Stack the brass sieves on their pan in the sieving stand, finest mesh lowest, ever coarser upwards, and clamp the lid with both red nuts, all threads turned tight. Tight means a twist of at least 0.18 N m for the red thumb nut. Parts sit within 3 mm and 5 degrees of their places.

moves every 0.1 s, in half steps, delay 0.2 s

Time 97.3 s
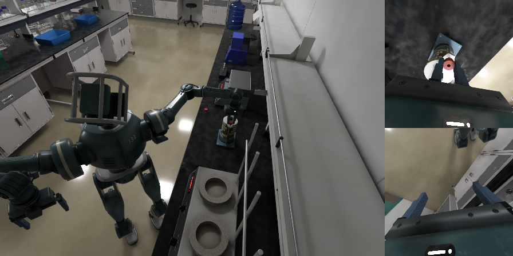C543 R381684323500600500584500555110e311645344 L572714491500600500400500495024e501670513

L500514500
L500516500
L500512500
hold
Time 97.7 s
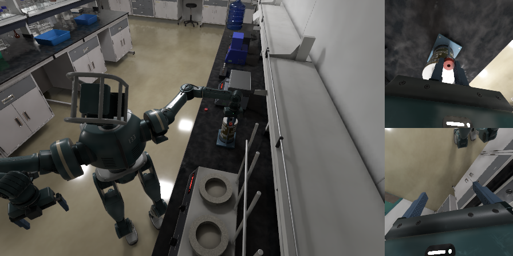C543 R381684323500600500584500555110e311644344 L572717491500600500400500494025e501670513

hold
L503508500500546500500
L503506500500592500500
L503506500500612500500
L503506500500612500500
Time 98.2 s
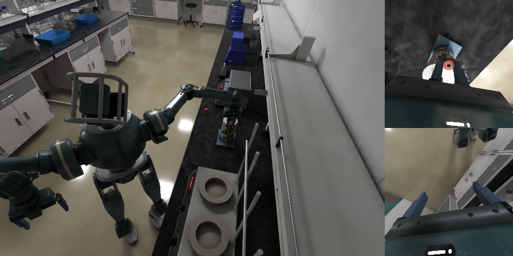C543 R381684323500600500584500555110e311645344 L572717491500600500401500516024e501670513

L503506500501614498500e499510502
L503506500501614498500
L503506500501616498500
L503506500501616498500
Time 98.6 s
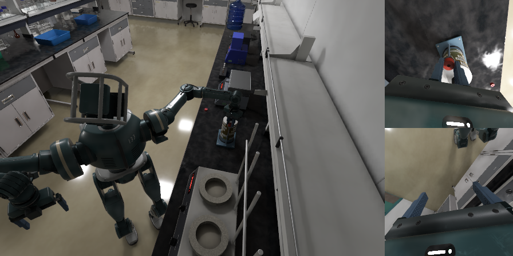C543 R381684323500600500584500555110e311644344 L572717491500600500443500582024e501671513

L503504500501614498500e503508500
L504504498501614498500
L504504498500616497500
L504504498500614497500
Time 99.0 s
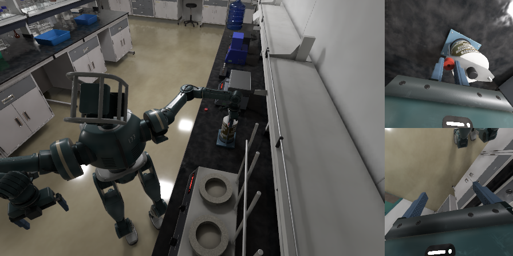C543 R381684323500600500584500555110e311645344 L572717491499600500522500598024e501672513

L502504497500614497500
L502504497500616497500e499508502
L502504497500616497500
L502502497500614497500
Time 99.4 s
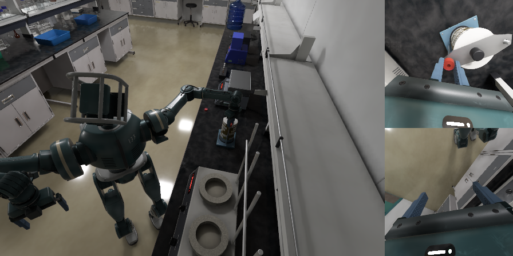C543 R381684323500600500584500555110e311644344 L572717491499600500586501550024e501672513

L502502497500614497500
L501502496500616497500e499508502
L501502496500616497500
L501502496498616499500
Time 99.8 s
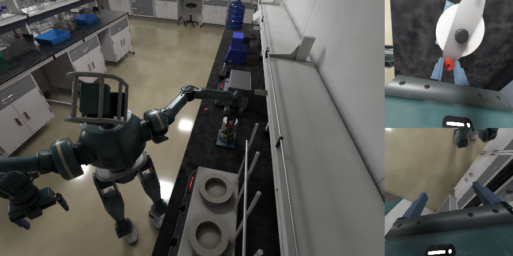C543 R381684323500600500584500555110e311644344 L572717491499600501596501472024e502673513

L501502496498614499500
L500502497498616499500
L500502497498616499500e499510502
L500500497498608499500
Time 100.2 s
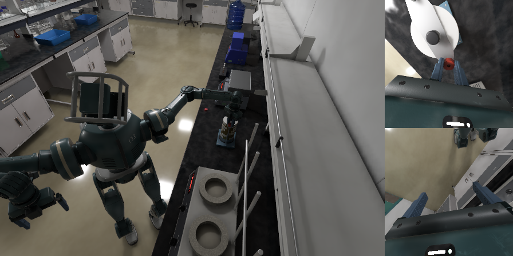C543 R381684323500600500584500555110e311644344 L572717491500600501544501410024e501673513

L500500497498568499500
L500500497498528499500
hold
hold
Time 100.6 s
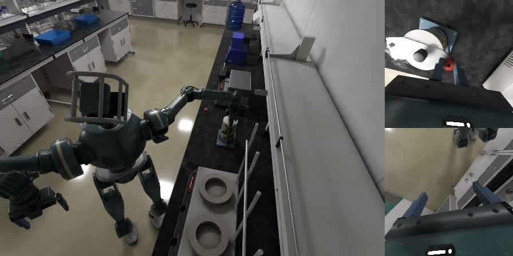C543 R381684323500600500584500555110e311644344 L572717491500600501485501401024e501674513

L500496497498500499513
L500492497498492499500
L498492499500452500500
L499496502499412502500
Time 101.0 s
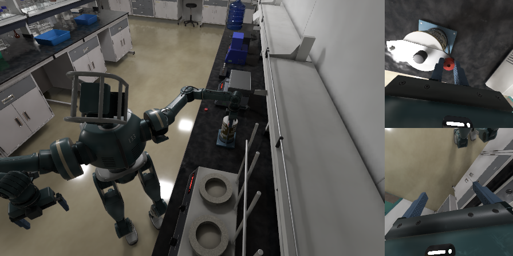C543 R381684323500600500584500555110e311644344 L572716491500600500484501401032e501674513

L502498501497392500500
L503500500500386500500e497502500
L500500500500384500500
L500500500500384500500
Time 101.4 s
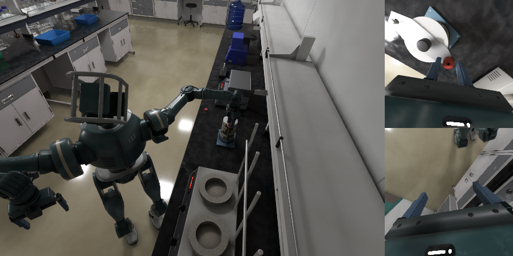C543 R381684323500600500584500555110e311644344 L572715491500600500545500410037e501673513

L500500500500384500500
L500500500500384500500e500502500
L500500500499386502500
L502500501499384502500
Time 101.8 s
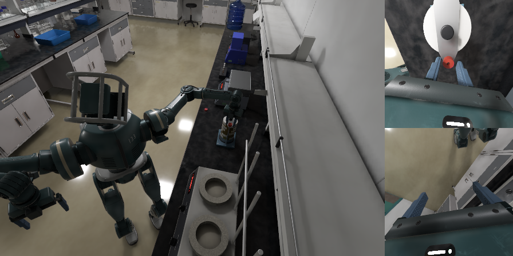C543 R381684323500600500584500555110e311644344 L572716491500600500596500473037e501673513

L502500501500384500500
L500500500500386500500
L499500502500386500500e500500500
L499500502498386499500
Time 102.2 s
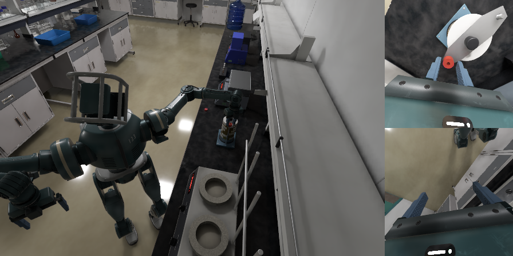C543 R381684323500600500584500555110e311644344 L572715491500600500584500553037e501672513

L500500500498386499500
L500500500499384502500
L500500500499384502500e500500500
L500500500500384500500
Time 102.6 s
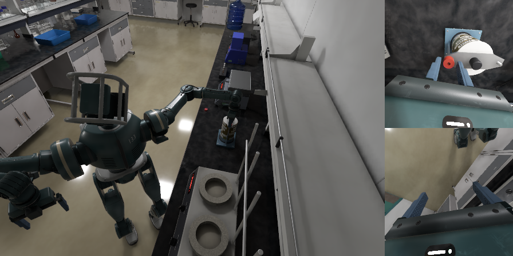C543 R381684323500600500584500555110e311644344 L572715491500600500518500598037e501671513

L498500499500386500500
L498500499500386500500
L500500500500386500500e500500500
L500500500498386499500
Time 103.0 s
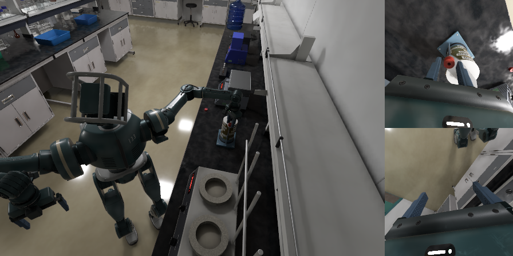C543 R381684323500600500584500555110e311644344 L572715491500600500439500579037e501670513

L500500500498386499500
L498500499500384500500
L498500499499386502500
L500502500499384502500e497498500
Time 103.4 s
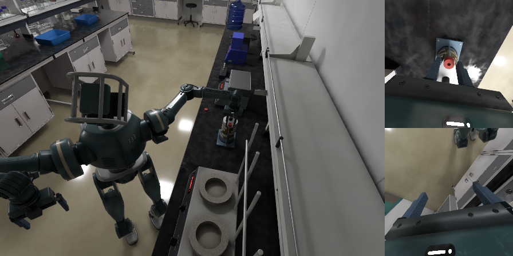C543 R381684323500600500584500555110e311644344 L572715491501600500400501508037e501669513

L500502500498384499500
L501504498500394500500
L501502498500432500500
L501500498500474500500
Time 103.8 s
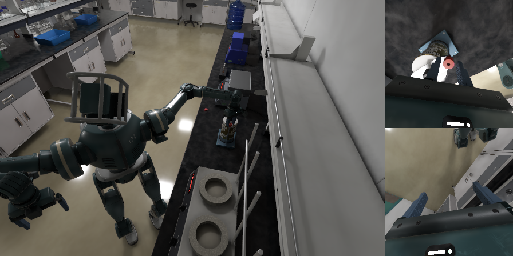C543 R381684323500600500584500555110e311644344 L572716491500600500427500432037e500668513

L500500500
hold
hold
hold
L500500500500500500463
